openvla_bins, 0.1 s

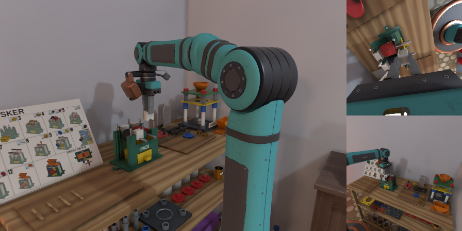R -101 -22 976, -1 97 25, 66 19 -72, 24. Base. Camera 464, 0 -97 -26

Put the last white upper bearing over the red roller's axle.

127 134 132 130 123 127 0 128 128 128
